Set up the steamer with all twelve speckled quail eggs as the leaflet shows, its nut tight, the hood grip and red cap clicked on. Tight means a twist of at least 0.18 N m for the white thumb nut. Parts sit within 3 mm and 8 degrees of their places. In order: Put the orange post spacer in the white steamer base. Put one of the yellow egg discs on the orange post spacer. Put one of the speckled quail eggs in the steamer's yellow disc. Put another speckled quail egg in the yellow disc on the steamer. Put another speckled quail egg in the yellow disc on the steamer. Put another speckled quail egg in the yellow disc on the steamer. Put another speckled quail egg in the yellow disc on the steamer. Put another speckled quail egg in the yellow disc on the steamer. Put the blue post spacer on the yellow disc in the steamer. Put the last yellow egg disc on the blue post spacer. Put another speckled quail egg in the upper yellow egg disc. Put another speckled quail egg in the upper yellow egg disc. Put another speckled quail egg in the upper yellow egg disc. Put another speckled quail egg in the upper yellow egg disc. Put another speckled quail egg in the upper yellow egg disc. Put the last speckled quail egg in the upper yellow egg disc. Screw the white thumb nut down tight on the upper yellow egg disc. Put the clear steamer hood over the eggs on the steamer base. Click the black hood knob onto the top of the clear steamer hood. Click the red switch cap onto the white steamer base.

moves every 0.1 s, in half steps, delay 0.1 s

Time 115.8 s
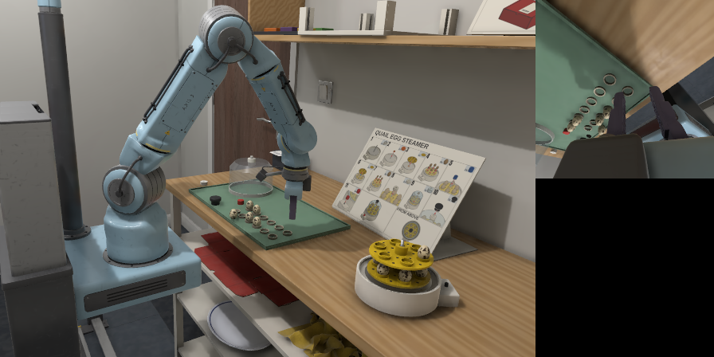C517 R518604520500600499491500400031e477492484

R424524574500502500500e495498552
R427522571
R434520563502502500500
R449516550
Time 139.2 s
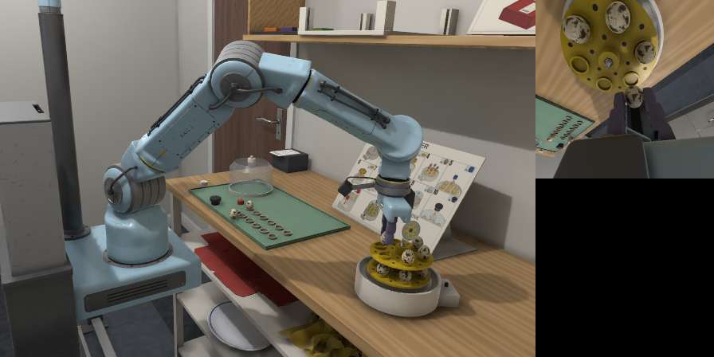C517 R564590453500600500497500400023e488510452

R500534500
R500522500500500500503
R498510500
hold
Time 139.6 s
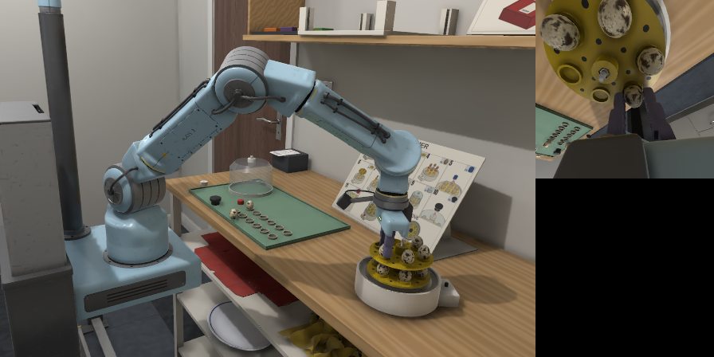C517 R564596453500600500497500400026e490512451

R500500502
R501498504500500498505
hold
R500500502
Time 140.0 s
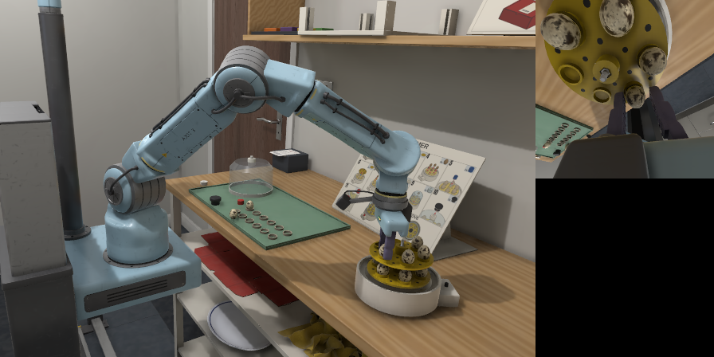C517 R564596454500600500497500400031e490512451

hold
hold
hold
R500482500
R497462503
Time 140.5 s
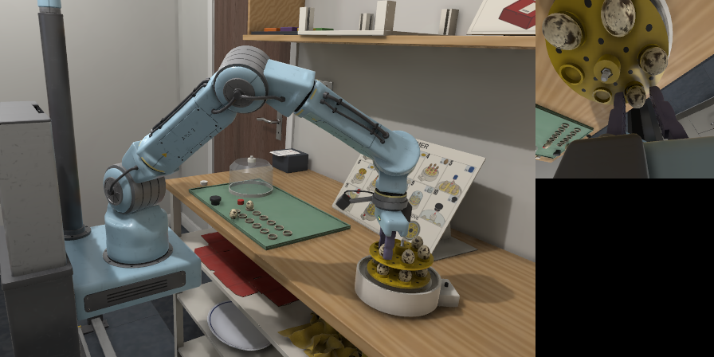C517 R564596454500600500497500400031e489511451

R485444517500498500500
R470442533498496502500e467460517
R453468555498494500500e461458519
R437502571500492500500
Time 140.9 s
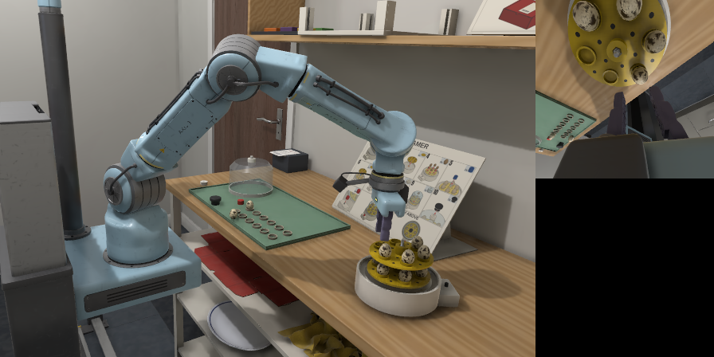C517 R561586458500600500499500400031e485506454

R431520578500490500500
R430520576500490500500
R430520576500490502500
R429522579500490502500
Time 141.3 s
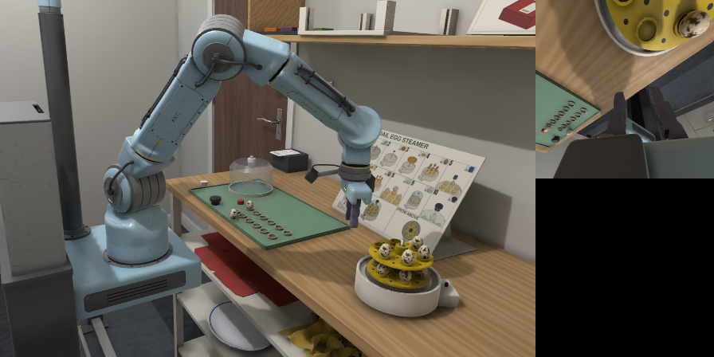C517 R547588474501600499505499400031e477497460

R431522578500488500500e478478529
R431522578500490500500e481480527
R430522576500490500500
R432522576502490502500
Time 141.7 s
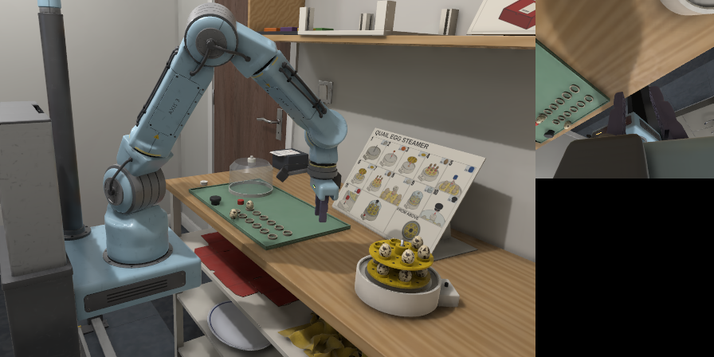C517 R532593491500600499513499401031e472492467

R430522576502490502500
R432522576500490500500
R429522581500490500500
R431520578500490500500
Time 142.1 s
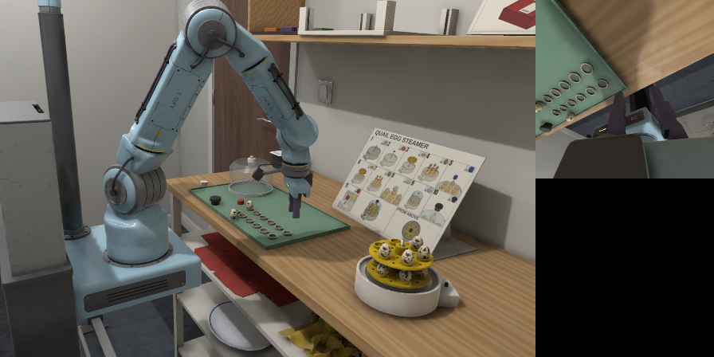C517 R517598508500600500520500402031e470489476

R432520576500490500500e503498542
R432522576500490500500
R432522576500490502500
R431522578500490502500
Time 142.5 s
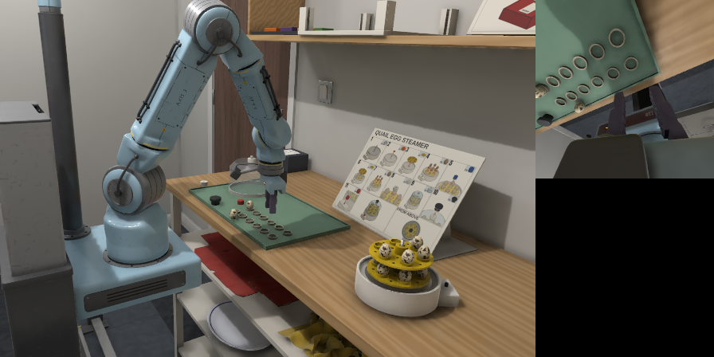C517 R502603525500600500528500404031e470488486

R430522576500490500500
R432522574500490500500
R436520573500490500500e507512562
R441520568500492500500
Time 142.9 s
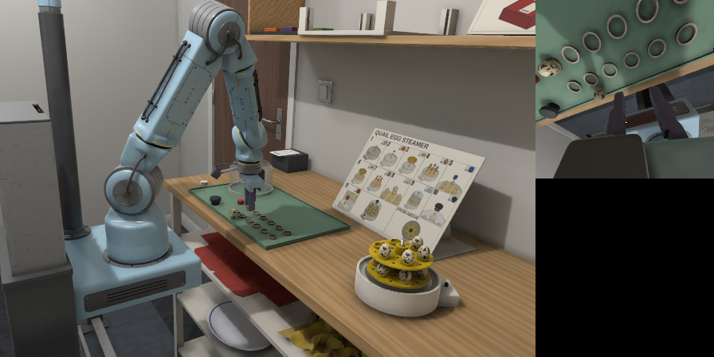C517 R486608544500600500536500407031e472490504

R453514549500494500500
R468510533
R485506517502498502500
hold
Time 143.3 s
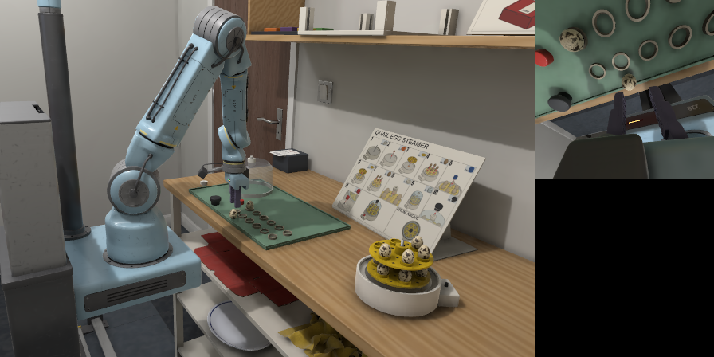C517 R477611554500600500539499408031e472491512

hold
R500510498
R498522500
R498532500
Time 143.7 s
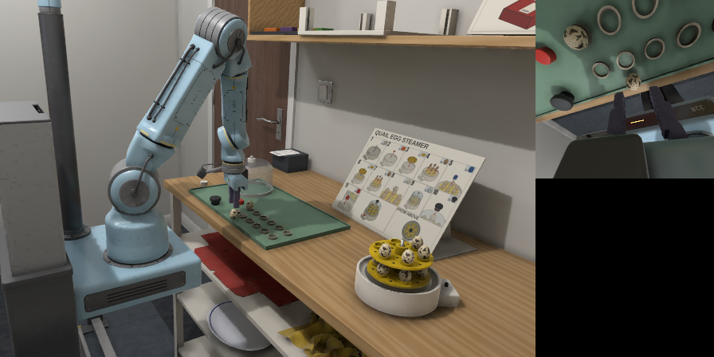C517 R477612554500600500539500408031e472491512

R498534500
R498528500
R500520500500500500490
R502510498
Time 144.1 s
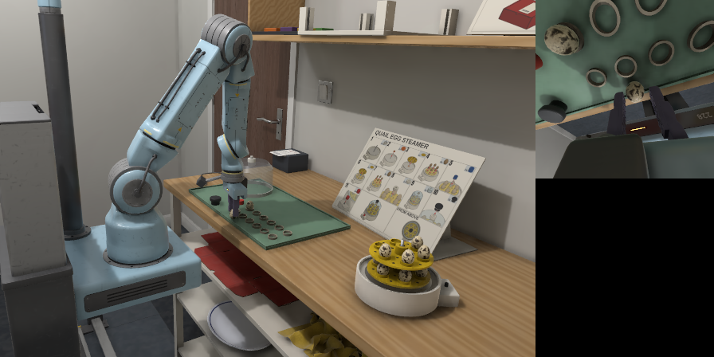C517 R476619554500600500540501408031e475495518

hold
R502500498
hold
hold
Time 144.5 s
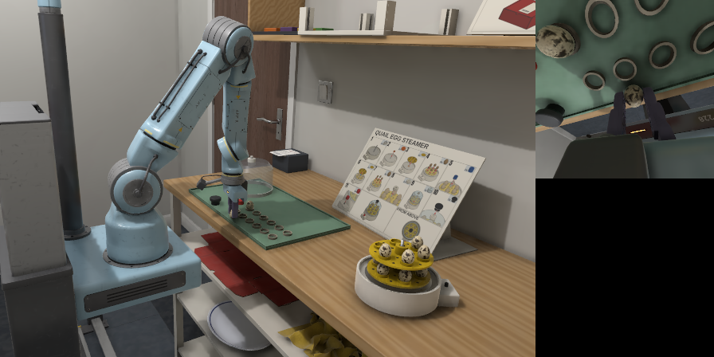C517 R477620554500600500539500408023e475495519

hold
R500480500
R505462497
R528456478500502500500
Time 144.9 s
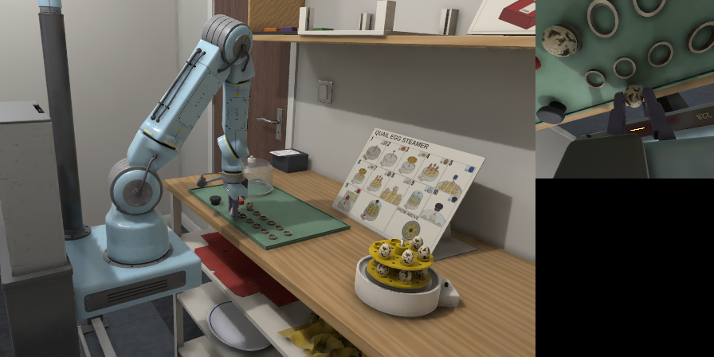C517 R477617554500600500539500408024e475494518

R552460458500506500500
R571468440500510500497e506488421
R579474432500510500500e510494424
R583478431500510500500e508498431
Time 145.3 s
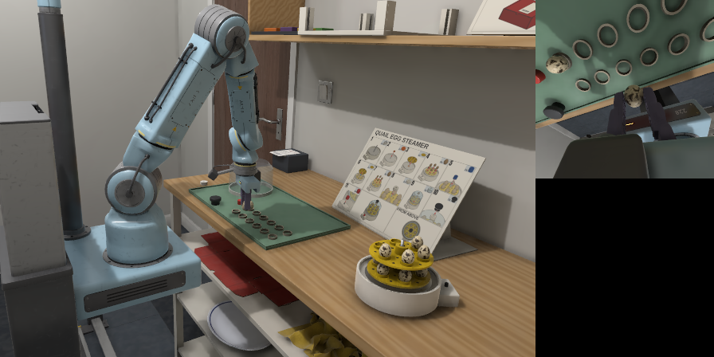C517 R489609543500600500535500406023e473490503

R580478434500510500500e505500438
R582478433500510500500e504504442
R583478431500510500500e505506446
R581478431500512498500e508508451
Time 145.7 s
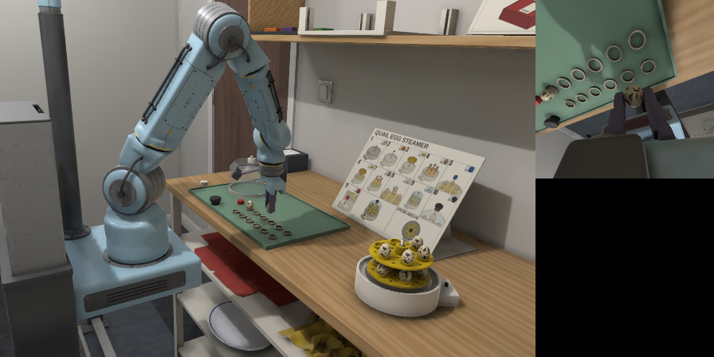C517 R506604528500600500528501404023e475490489

R582478433500512498500
R584478433500510500500
R580480434498510500500
R581480431498510500500
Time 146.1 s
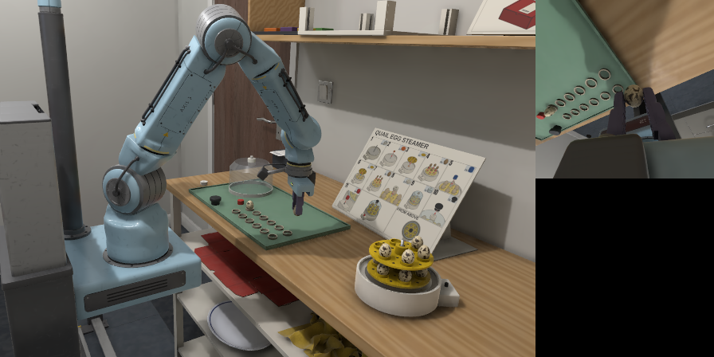C517 R524599513500600500520500402023e477492478

R582478433500510500500
R581478431500512498500e521524463
R581478431500512498500
R582478433500510500500
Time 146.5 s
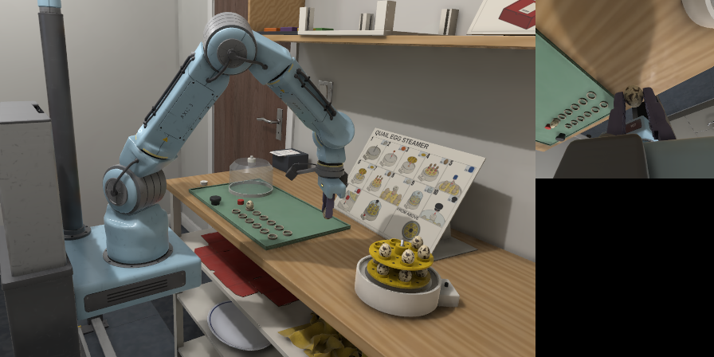C517 R541595498500600500512500401023e481497471

R583478431500510500500
R581480431500510498500
R581478431500510498500
R578480436500510500500e539542479
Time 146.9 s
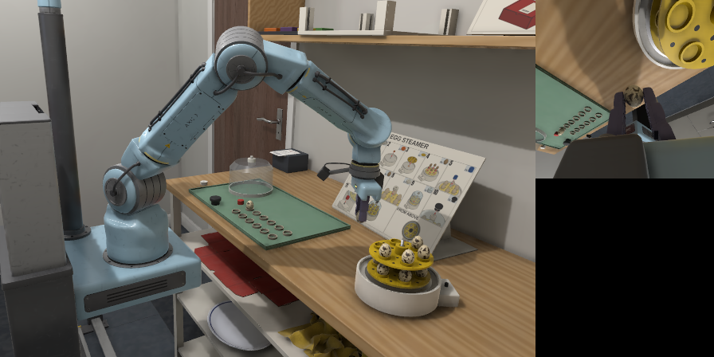C517 R559590483500600500504500400023e487503465

R571482442500510500500e539544481
R555486453500508500500
R536492470
R517496486500502498500
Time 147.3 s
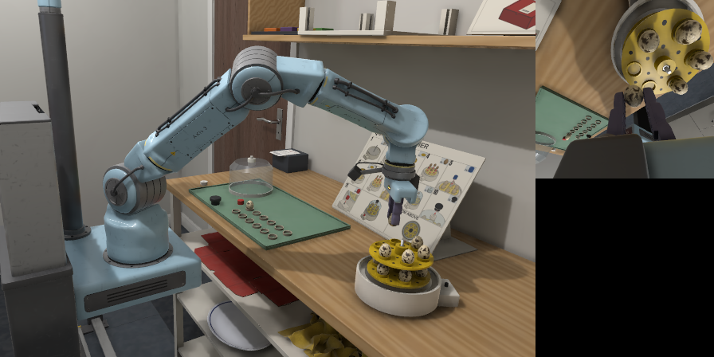C517 R573586472499600500498500400023e495512462

hold
hold
hold
R500516502
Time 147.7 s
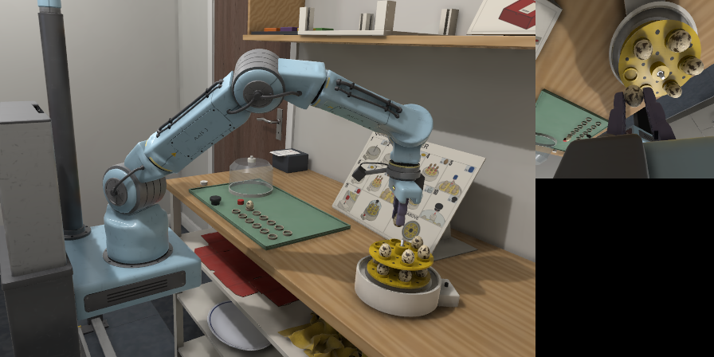C517 R574586470500600500497500400023e496513461

R500532502
R500542502
R500542500
R500534500
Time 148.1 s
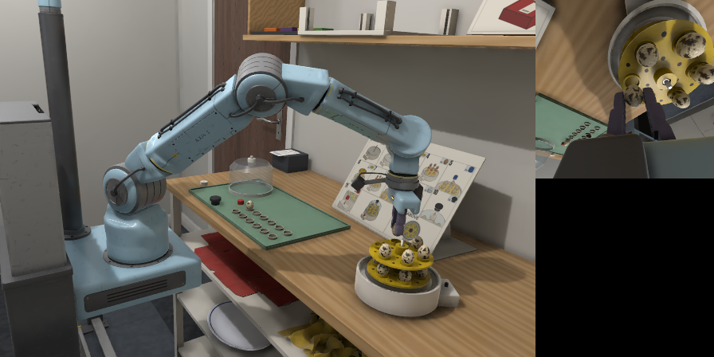C517 R574592471500600500497500400023e498515461

R500522500500500500503
R498510500
hold
R500500500
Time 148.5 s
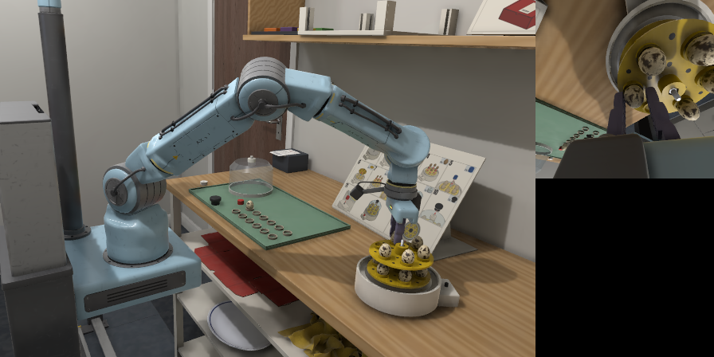C517 R574597471500600500497500400026e499517460

R500500502500500500505
R501500504
hold
hold
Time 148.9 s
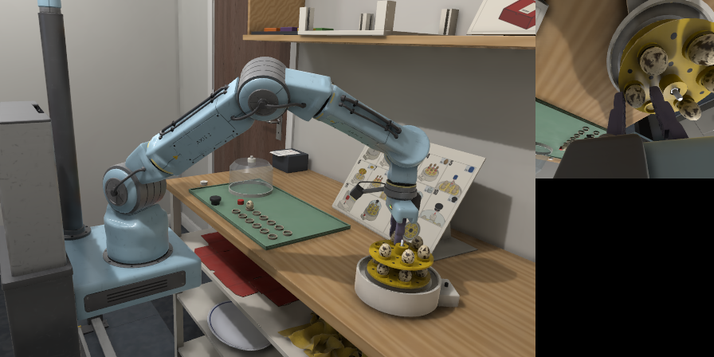C517 R574597471500600500497500400031e499517461

hold
R500482500
R498462502
R485444517
R471442535e470460515
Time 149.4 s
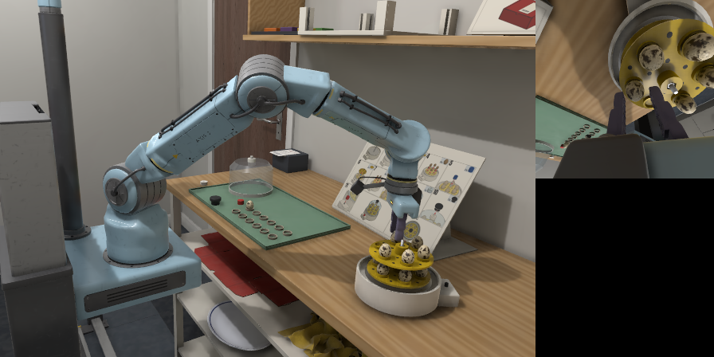C517 R574593471500600500497500400031e498515461

R453468557500502500500e467458517
R440502572e468462521
R434520582500502502500e471464527
R431522580e476468530
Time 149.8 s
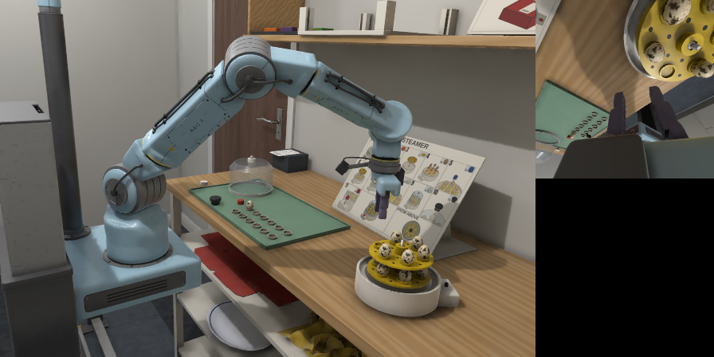C517 R565586483500600500496500400031e491506465

R433522580500502500500e476470532
R435520579500502500500e480476533
R433520580e483478534
R433522578500502500500e485482536
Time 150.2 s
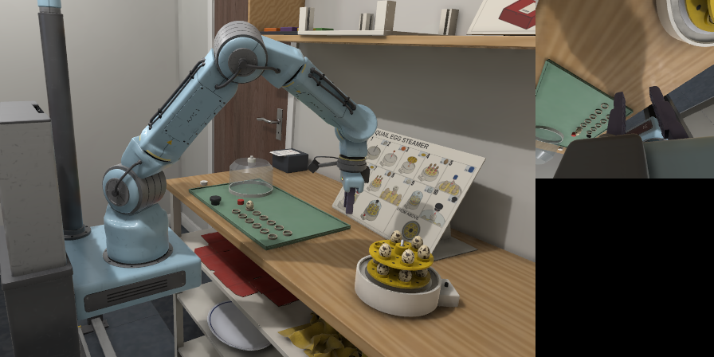C517 R549591503500600500495500400031e485499474

R433522580
R433522580500502502500
R433522580
R433522580500502500500
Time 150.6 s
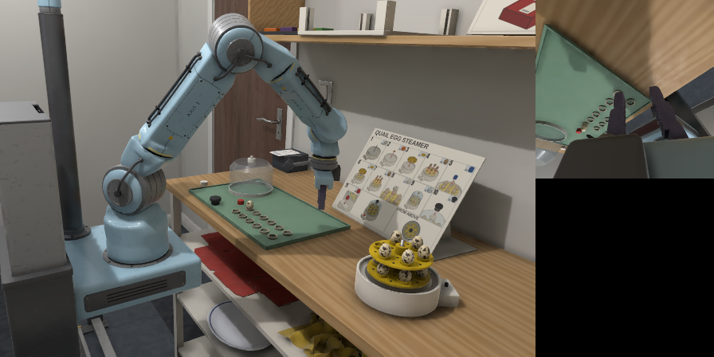C517 R536596518500600500493500400031e483496481

R431522580500502500500
R433520580e497498546
R433522580500502500500e500502547
R433522580
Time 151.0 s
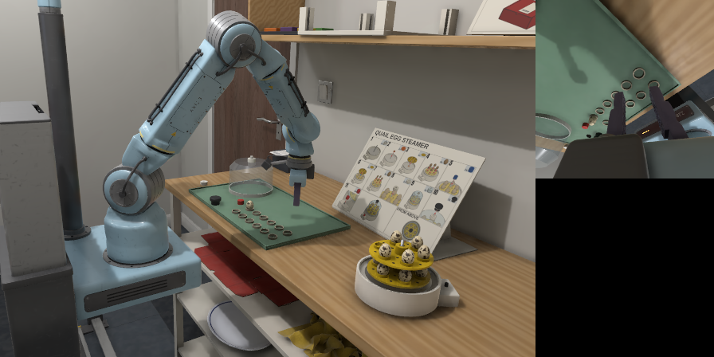C517 R522600536500600500492500400031e481494492

R433522580
R435522577500502502500
R435522577
R433520580500502500500
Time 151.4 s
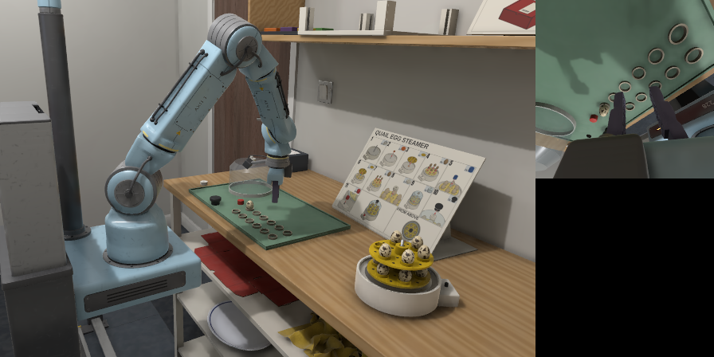C517 R508605553500600500490500400031e481495504

R436520575e497512560
R441520570
R458514552
R469508535500502500500
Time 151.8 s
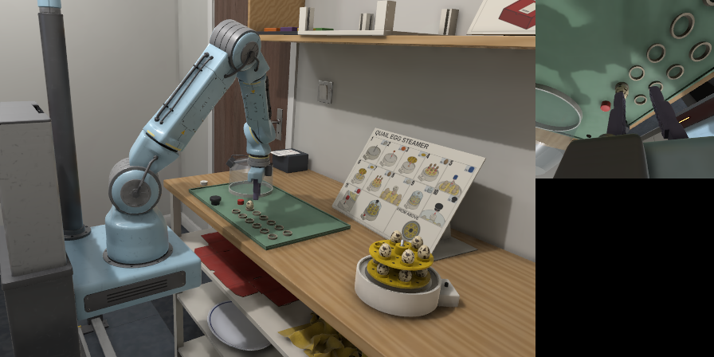C517 R494610569500600499489499401031e480498518

R485504517
hold
R500500500
hold
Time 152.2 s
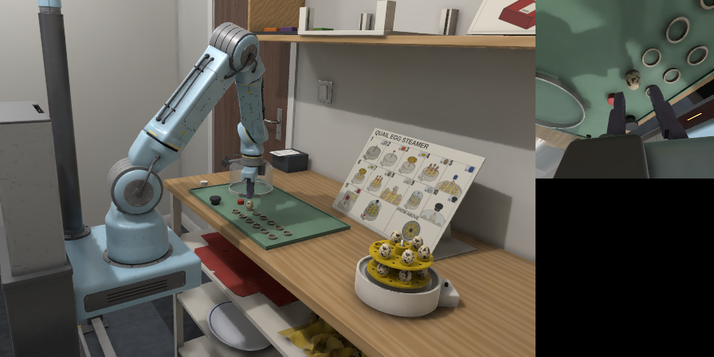C517 R490611574500600499488499401031e479499522

R500502500
R500512500
R500522500
R498532500
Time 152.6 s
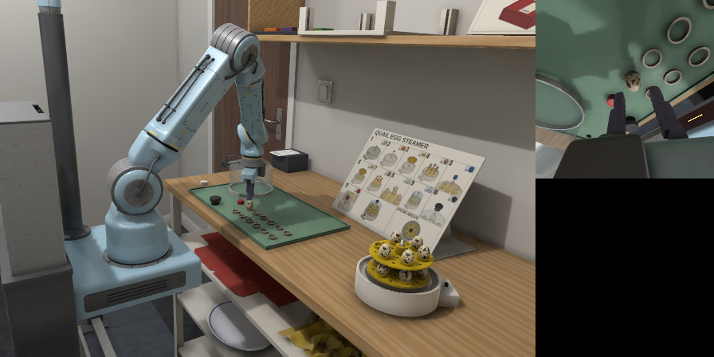C517 R490613574500600499488499401031e479499523

R498536500
R500530500
R500518500502500500490
R500510498
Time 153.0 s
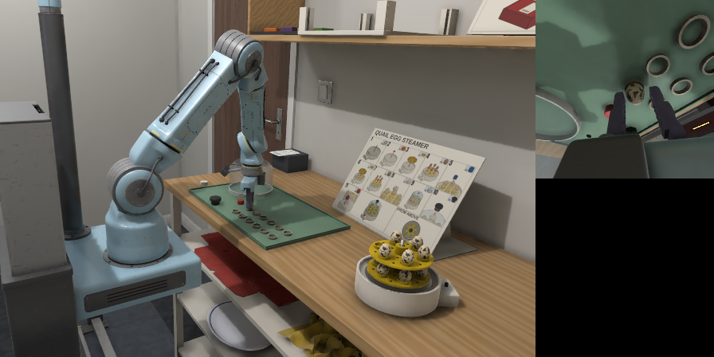C517 R490620574500600500488500401031e481503527

R499502496500500500500
hold
R500500500
hold
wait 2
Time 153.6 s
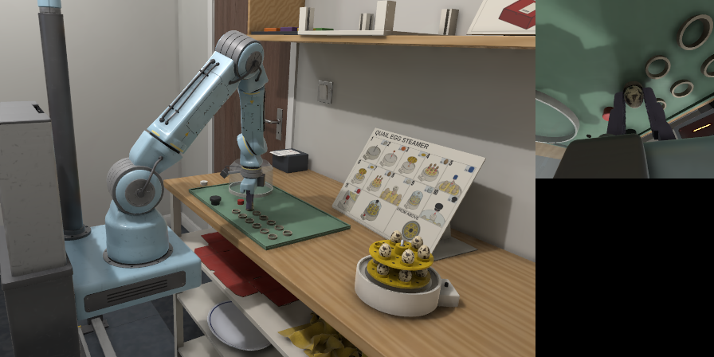C517 R490620574500600500488500401023e481503527

R500482500
R503464495
R517456474
R537460451500498500500e501476438
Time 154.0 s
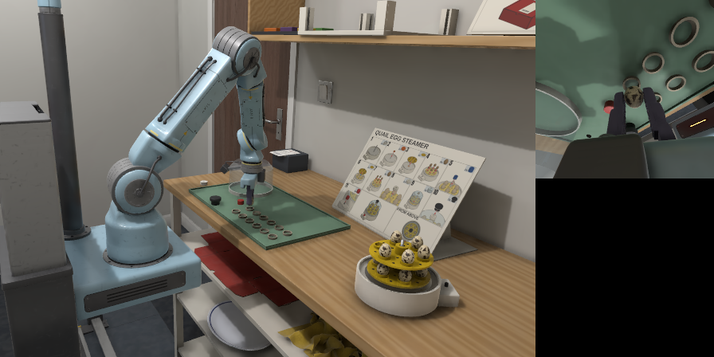C517 R490615573500600500489500401023e480501525

R549468432e507480429
R555476421500498500500
R556480418500498500500
R560480418500498500500
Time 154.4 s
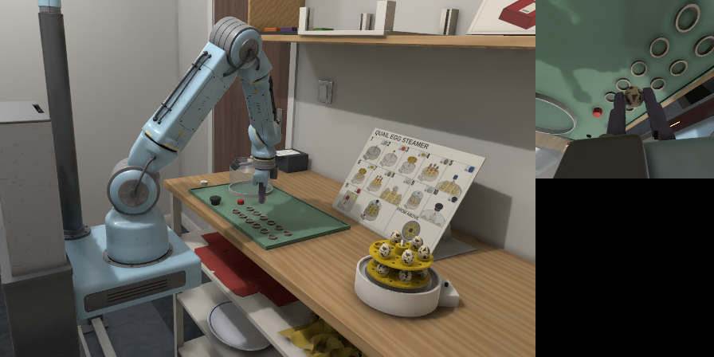C517 R503608555500600500490500400023e480495507

R558480418
R560478416500498500500
R558480416e501496436
R559480420500498500500e502500440
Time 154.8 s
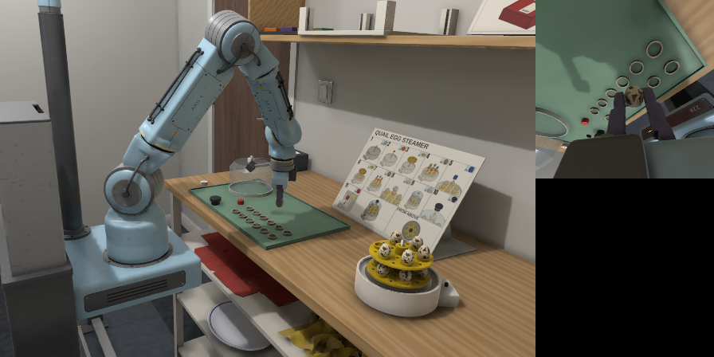C517 R514604539500600501491501400023e480494497

R558480418e498500445
R558480416e499502447
R558480418498498500500e500504451
R558480418e500506453
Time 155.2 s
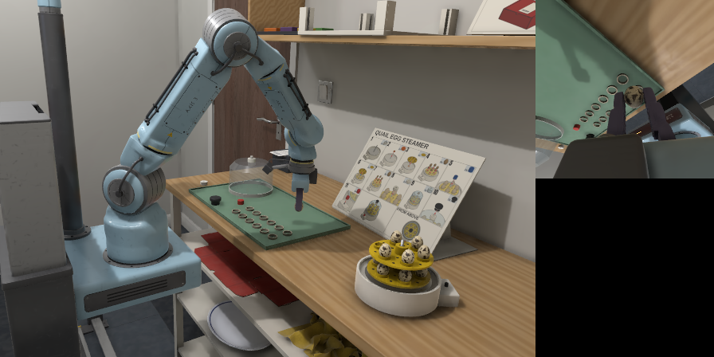C517 R526600521500600500492500400023e480494484

R560480418500498498500e503508454
R558480418
R558480418500498500500
R558480418
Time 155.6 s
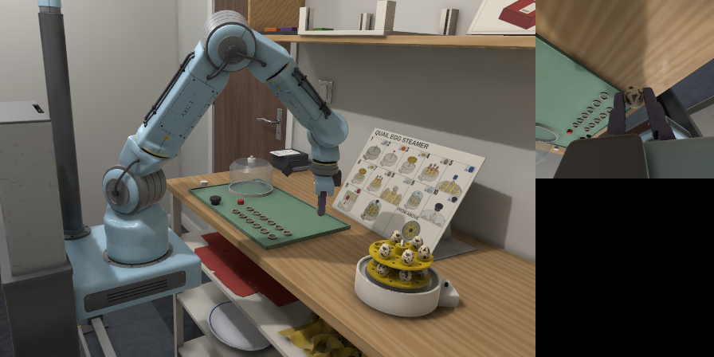C517 R540594501500600500494500400023e481496472

R558480418500498500500
R558480418e514522460
R558480416e516524460
R558480416500498500500e517526464
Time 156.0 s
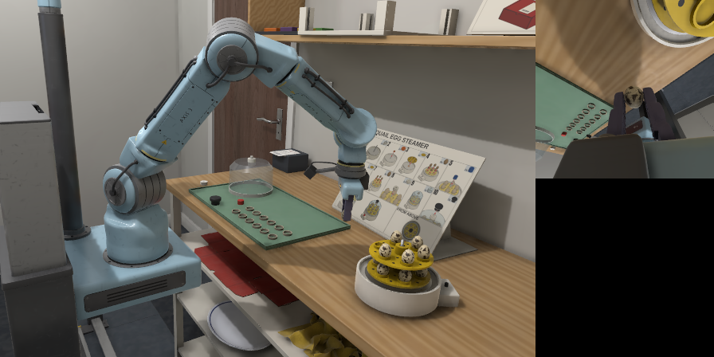C517 R552590483500600500495500400023e483501463

R555482423e520528469
R550484430
R540486447500498498500
R525490464
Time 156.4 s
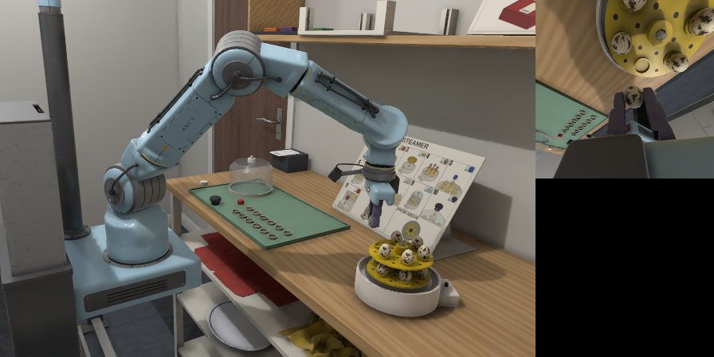C517 R562587469499600500497500400023e487505459

R512496481
hold
hold
hold
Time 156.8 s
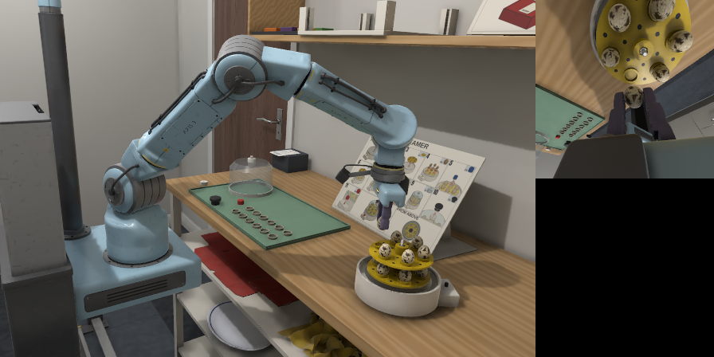C517 R564586465500600500497500400023e488507457

hold
R500516500
R500532500
R500542500
R500542502
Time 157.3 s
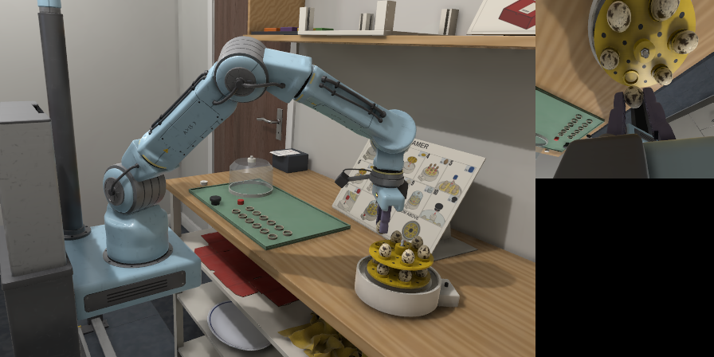C517 R564589465500600500497500400023e489508457

R500534502
R500522500500500500503
hold
hold
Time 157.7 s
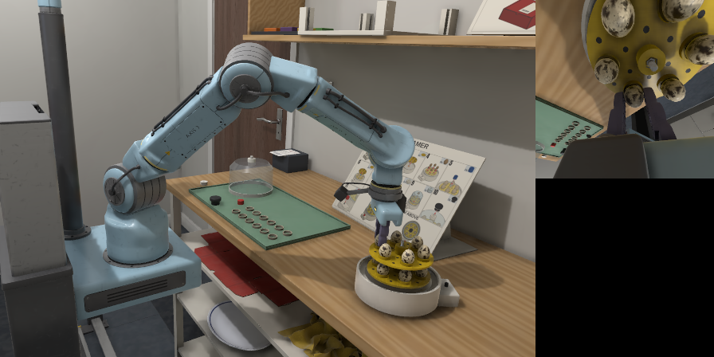C517 R564596465500600500497500400026e491511456

R500500502
R500500502500500500505
R500500502
R500500502
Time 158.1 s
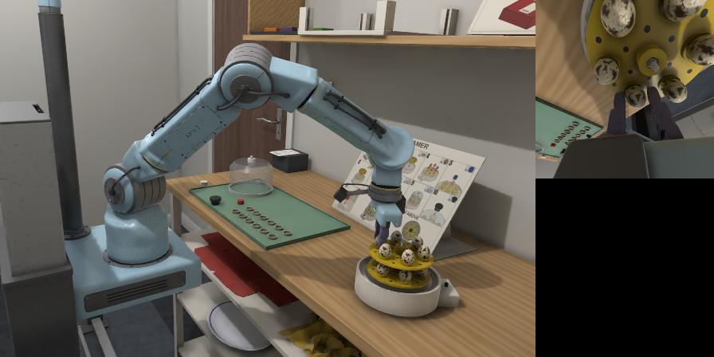C517 R564597465500600500497500400031e491511456

hold
hold
hold
R500482500
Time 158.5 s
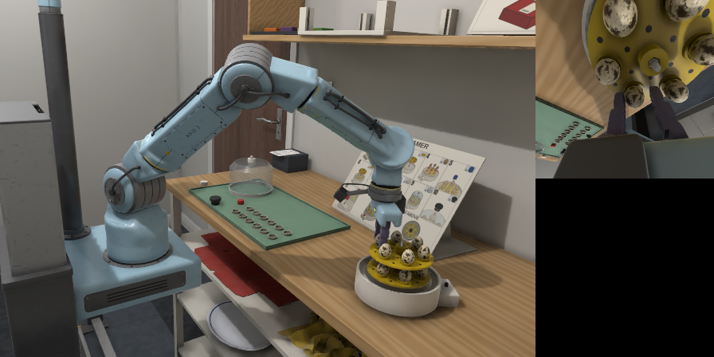C517 R564597466500600500497500400031e492511456

R497462503e486486503
R485444517500498500500e475472509
R473440536500496500500e467462519
R458462562500492500500e465458526
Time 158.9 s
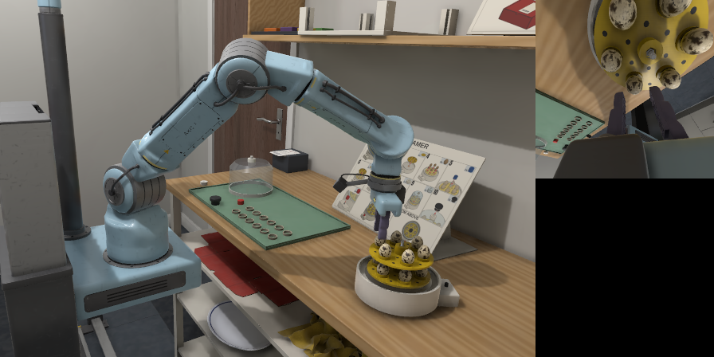C517 R563590467500600500498500400031e489508457

R443492578500490500500e467462529
R438510585500488500500e472468531
R437514587500488500500e476472532
R438514585500488502500e480476533
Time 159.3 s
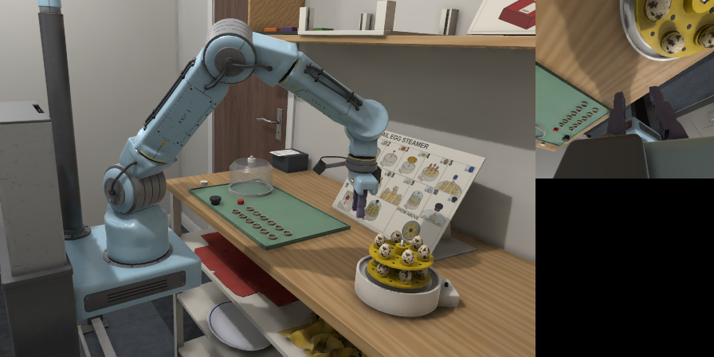C517 R552586483500600500505500400031e481499464

R438514585500488502500e483478534
R438514585500490500500e483480536
R436514585500490500500e485482536
R438514583500488500500e488486537
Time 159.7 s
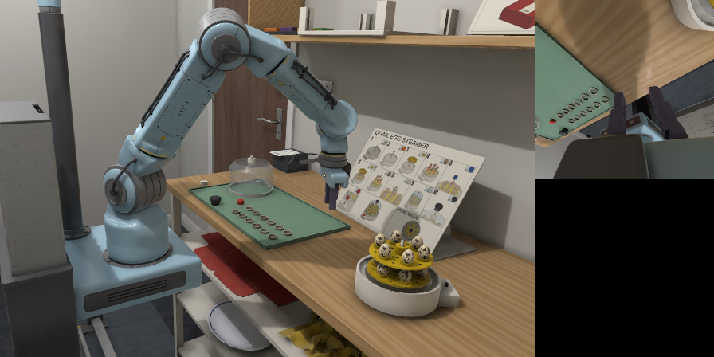C517 R539589502500600500513500401031e477494471

R438514585500488500500e492488539
R435514588500488500500
R438514583500490502500
R438514585500488502500
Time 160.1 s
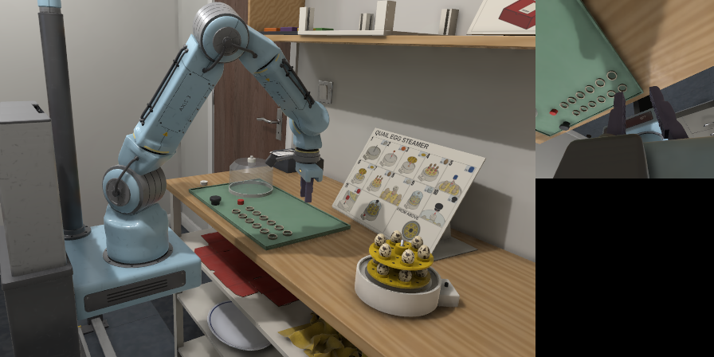C517 R525592520500600500522500402031e475491480

R437514587500488500500
R436514585500490500500e503500544
R438514585500488500504e507504543
R438514585500488500500
